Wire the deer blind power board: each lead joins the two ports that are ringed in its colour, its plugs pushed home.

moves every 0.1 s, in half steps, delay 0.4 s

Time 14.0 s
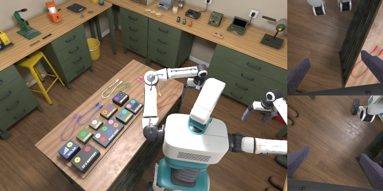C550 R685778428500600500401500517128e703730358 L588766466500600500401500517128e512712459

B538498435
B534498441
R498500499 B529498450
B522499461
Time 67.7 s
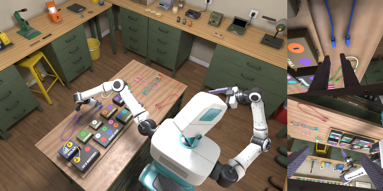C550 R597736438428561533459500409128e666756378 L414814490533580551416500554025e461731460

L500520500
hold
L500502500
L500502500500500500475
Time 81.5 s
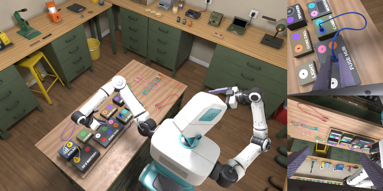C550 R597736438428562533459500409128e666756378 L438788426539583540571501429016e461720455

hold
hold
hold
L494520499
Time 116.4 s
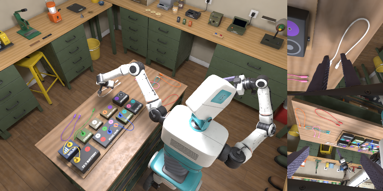C550 R612736459428561533458500409128e683756402 L430808525509587549402499520028e489711480

B446500500
B454500500
B463500499
B473500499
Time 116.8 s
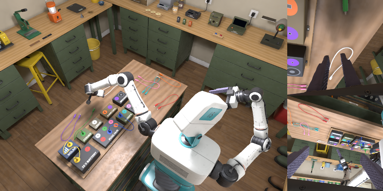C550 R596736436428561533458500409128e667756379 L414808502510586549402500520028e472711458

B484500500
hold
hold
hold
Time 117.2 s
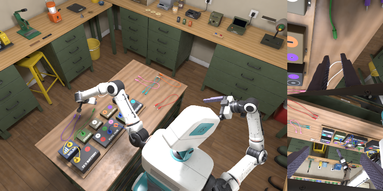C550 R584736420429562533458500409128e655756361 L403808486510586550402500520028e460711440

hold
hold
hold
hold
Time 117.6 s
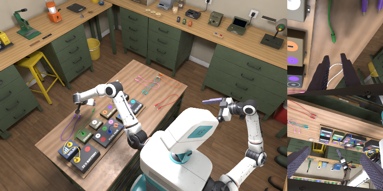C550 R583736419428561533458500409128e652756358 L402808484510586549402500520028e458711437

L499526497515500496500e477518498
L497552492530502492500e452540498
L495562491534502493500e443552496
L496558498529500493500e451556497
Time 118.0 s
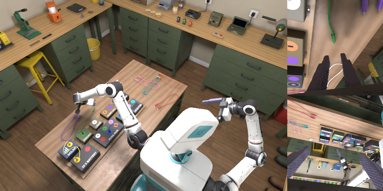C550 R583736418428562533458500409128e652756358 L402808484510586549402500520028e458711437

L500548500517500497500e468548503
L498538499e483532503
L500528500
L501520498
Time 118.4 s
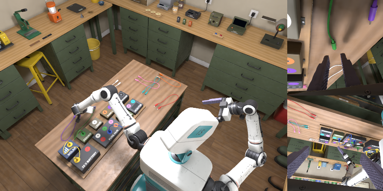C550 R583736418428562533458500409128e652756358 L401819483514574566402500521028e450718437

L500508500
L500502500
L500502500
L500502500500500500472
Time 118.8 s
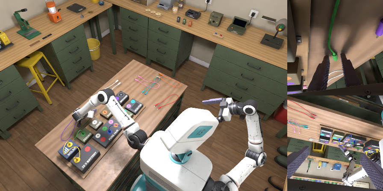C550 R583736418428561533458500409128e652756358 L401827483515571569402500521028e444726437

hold
hold
hold
hold
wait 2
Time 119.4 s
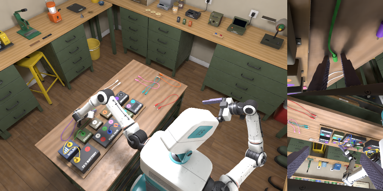C550 R583736418428561533458500409128e652756358 L401827483515571569402500521020e444727437

hold
L502474495497500501500
L508446486493500501500
L513426482473502506500
L514420480451502511500
L514416478443504514500
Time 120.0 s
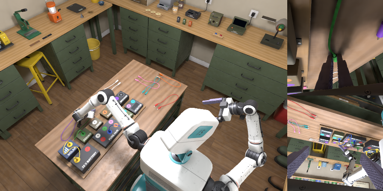C550 R583736418428562533458500409128e652756358 L401827483515571569402500521011e444727437

L516414474444504512500
L517412472444504512500
L518410471446504513500
L520410465448504514500
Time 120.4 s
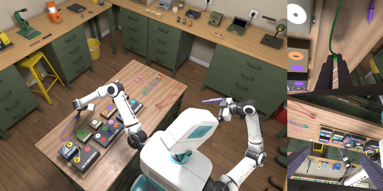C550 R583736418428562533458500409128e652756358 L403810478511587549403500522011e459716441

L523412460450506513500
L529414451450506513500
L535420441453506512500
L542430431457508513500
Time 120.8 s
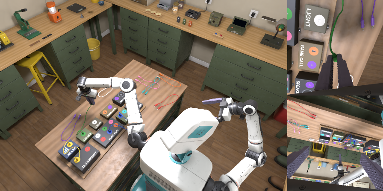C550 R583736418428562533458500409128e652756358 L407790472502600509403499525011e477716448

L547446420459508512500
L550478413460508510500
L550516413462510511500e593548507
L539562432466510511500e587566506
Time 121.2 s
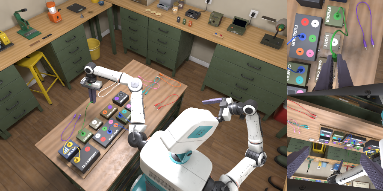C550 R583736418428562533458500409128e652756358 L414772460491596473405499530011e488718451

L528596453472510509500
L513604471477512507500
L507596484483510508500
L506578492489508506500
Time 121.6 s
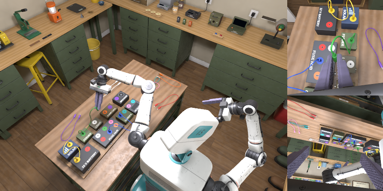C550 R583736418428562533458500409128e652756358 L425770442479583448407499537010e507725453

L504558495494506504500
L501532498
L500508500500502500500
L500500500
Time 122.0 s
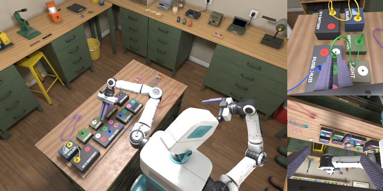C550 R583736418428562533458500409128e652756358 L428791436469571437410500544010e519744454

hold
hold
hold
hold
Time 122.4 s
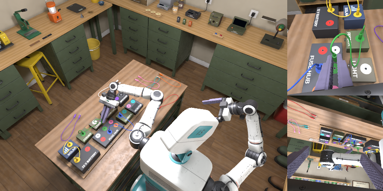C550 R583736418428562533458500409128e652756358 L429797436467570436411500546010e522750454

L501498503
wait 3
L505522498e503502499
L509542495
L510548493
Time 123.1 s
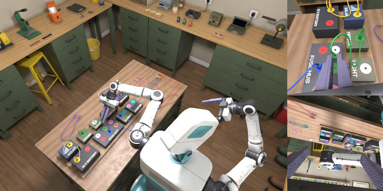C550 R583736418428561533458500409128e652756358 L429797436467570436411500546010e522750454

L507544494
L503534497501500498500
L500526500
L499520502
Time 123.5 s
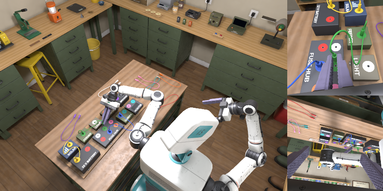C550 R583736418428562533458500409128e652756358 L430803435467570436411500546010e523751453

L500516500
L500516500
L500516500
L500518500
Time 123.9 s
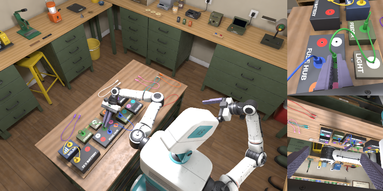C550 R583736418428562533458500409128e652756358 L431810435467570436411500546010e523755453

L502522501
L501524503
L501530503
L501536503
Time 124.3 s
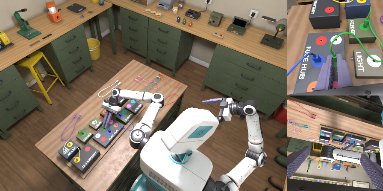C550 R583736418428561533458500409128e652756358 L431812435467569436411500546010e523757453

L503542503
L503542503
hold
hold
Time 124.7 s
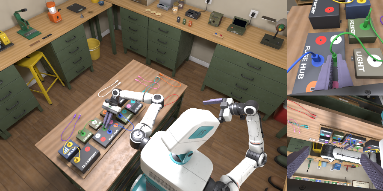C550 R584736418428561533458500409128e652756358 L431813435465568435411499546011e523759453

L501520503504500495500
L500502500501500498517
L500498500
L500496500503500499500
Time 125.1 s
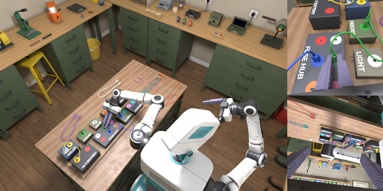C550 R584736418428561533458500409128e652756358 L431814435465566434411499546011e523761453

hold
L501496503
L506484516
L514464528499500497500e502472501
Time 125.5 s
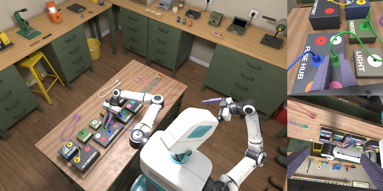C550 R583736419428562533458500409128e652756358 L431813435465566434411499546028e524761452

L520436538504498495500e498450504
L521412545512496492500e492430503
L517400536520494489500e487410499
L508394526528494486500
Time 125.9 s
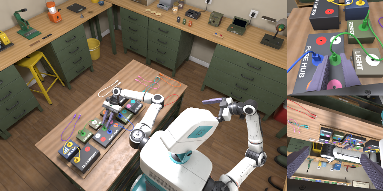C550 R583736418428562533458500409128e652756358 L431810437465567434411499546028e524759452

L495394515533492484500
L480398511533492484500
L451420515533492486500
L423446524533492486500
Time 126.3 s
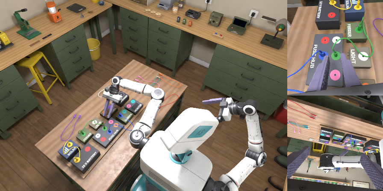C550 R583736419428561533458500409128e652756358 L436790446472576442410500544028e523744453

L403480531533492486500e379440491
L396506532533492486500e376454483
L397524533534492489500
L399534533535492490500
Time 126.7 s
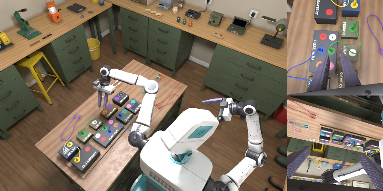C550 R583736418428561533458500409128e652756358 L428770449484592463407500538028e512722450

L402544532537492491500
L405552531536492492500
L411560532536492492500
L416568530536492492500
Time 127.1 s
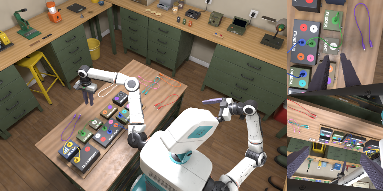C550 R583736418428561533458500409128e652756358 L406771456497599486405501532028e484712447

L420576527538492493500
L427580526538492493500e419556470
L437580522533492495500e435574484
L448574518530492496500e449578488
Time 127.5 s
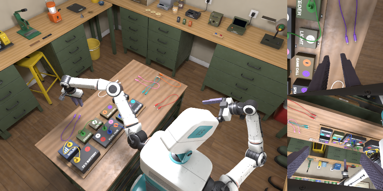C550 R583736418428561533458500409128e652756358 L385783462505599513404501526028e459714440

L458560514525492498500e463568490
L469542510520494500500e471552491
L484522506
hold
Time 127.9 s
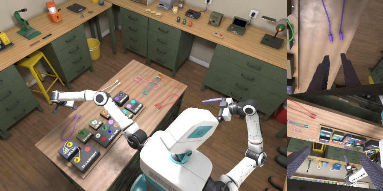C550 R583736418428561533458500409128e652756358 L371801467510592539402501521028e440727433

L498500499
hold
L500506500503500499497
L500526500517500497500e489524495
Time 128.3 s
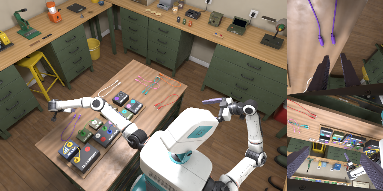C550 R583736418428562533458500409128e652756358 L366809469509587549402500518028e434738431

L499548497531500494500e480544486
L498558499534500493500e476556480
L500556500529500493500
L498546499517500497500
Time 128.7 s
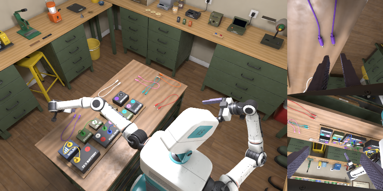C550 R583736418428561533458500409128e652756358 L366810469510585551402500519028e433738431

L500538500
L500528500
L500520500500500500475
hold
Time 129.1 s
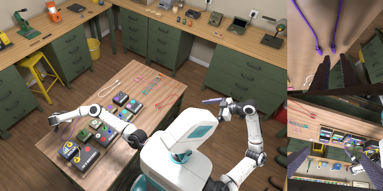C550 R583736418428562533458500409128e652756358 L365822468513571569402500518025e429750427

L500502500
hold
hold
hold
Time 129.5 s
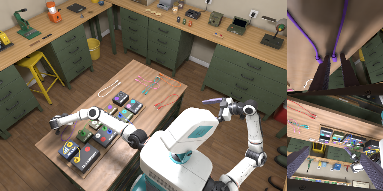C550 R583736418428561533458500409128e652756358 L365827469514570570402500519025e427754425

hold
hold
L506476505
L517448512496504500500
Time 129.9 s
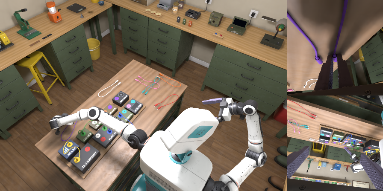C550 R583736418428561533458500409128e652756358 L365827469513570570402500519011e427754425

L536434523480518506500
L553438533467530509500
L565450545459534512500
L574464551458532516500
L578474551458530520500e580460560
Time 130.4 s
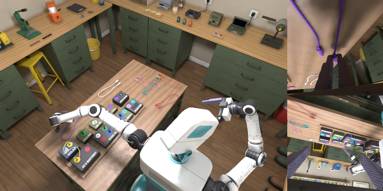C550 R583736418428562533458500409128e652756358 L368820470515573567402500521011e429750427

L581482550460530521500
L582484546459528523500
L583478535460526526500
L577464509461524528500
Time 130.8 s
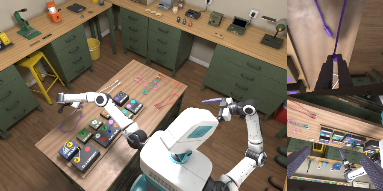C550 R583736418428562533458500409128e652756358 L383810481518591538410499544011e440734436

L567452482462522531500
L564444474463522534500
L568442480464520536500
L575448490463518538500
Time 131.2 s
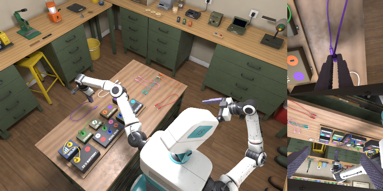C550 R583736418429562533458500409128e652756358 L401805489504600505422500563011e462731450

L579460496465516539500
L572492500468514536500
L561522501472512533500
L542536499479508528500
